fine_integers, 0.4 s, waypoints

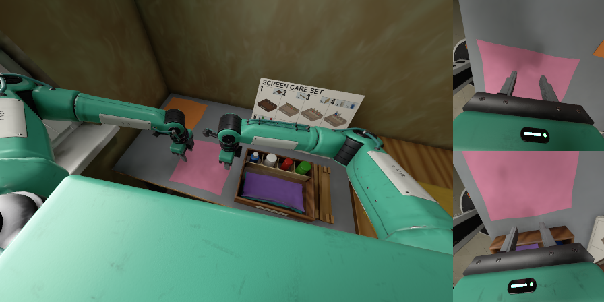R 423 66 94, 0 0 -100, 100 -8 0, 46. L 442 266 57, -1 0 -100, 100 -8 -1, 49. Base. Head 12 57. Camera 123 17 655, 53 11 -84, 20 -98 0
42277,6623,9393,-23079,-21305,93,4623,44233,26564,5748,-23054,-21241,129,4940,0,0,0,2017,10013

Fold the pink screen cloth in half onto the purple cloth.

43016,9798,5280,-23038,-21258,38,4623,44460,28250,5110,-23059,-21221,127,4640,3,6,4,2005,10008
